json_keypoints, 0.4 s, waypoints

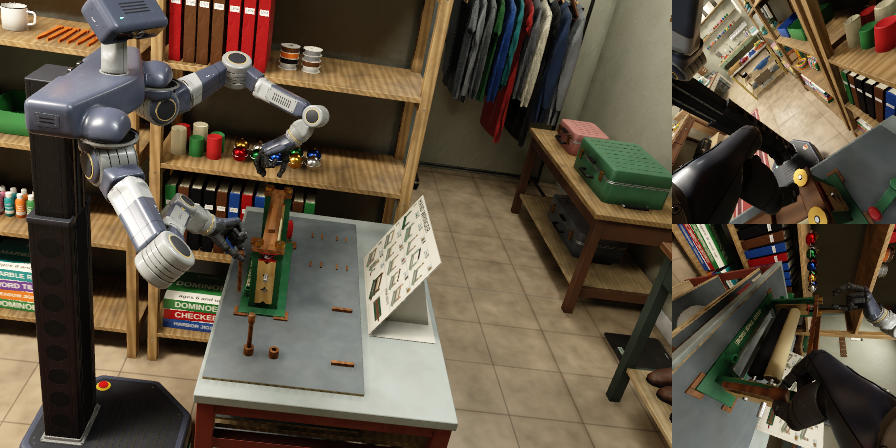R 381 -46 186, 70 -12 -70, 17 99 0, 3, tips 15 34 124, 16 59 125, 6 45 62, -10 42 56, -22 42 51. L 421 316 278, 0 0 -100, 100 0 0, 34, tips 15 -23 124, 24 -71 126, 6 -71 125, -10 -40 66, -21 -39 60. Base. Camera 512 -1580 1114, 6 89 -46, 99 0 14
{"right": {"points": [296.6, -31.3, 270.3, 378.9, -57.1, 186.0, 382.8, -34.8, 186.0], "thumb": [15.4, 34.2, 123.8], "index": [15.7, 58.6, 125.1], "middle": [6.3, 45.1, 62.3], "ring": [-10.1, 42.3, 56.0], "little": [-22.0, 42.0, 50.8]}, "left": {"points": [420.4, 315.1, 398.4, 447.3, 315.7, 278.4, 393.7, 315.7, 278.4], "thumb": [15.4, -22.6, 124.2], "index": [23.7, -71.0, 125.5], "middle": [6.2, -71.3, 125.0], "ring": [-10.0, -40.0, 65.7], "little": [-21.5, -39.1, 59.6]}, "base": [0.0, 0.0, 0.000]}

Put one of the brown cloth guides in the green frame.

{"right": {"points": [312.5, 14.0, 264.0, 397.4, 3.8, 179.2, 397.5, 23.8, 179.2], "thumb": [17.4, 52.8, 116.8], "index": [19.0, 40.7, 117.9], "middle": [6.2, 45.2, 62.2], "ring": [-10.5, 41.8, 56.7], "little": [-21.7, 42.1, 50.6]}, "left": {"points": [420.4, 315.9, 398.0, 447.2, 316.4, 278.0, 393.6, 316.4, 278.0], "thumb": [15.2, -22.6, 124.2], "index": [24.5, -71.1, 125.1], "middle": [6.3, -71.4, 125.0], "ring": [-10.0, -40.1, 65.9], "little": [-20.9, -39.1, 59.1]}}
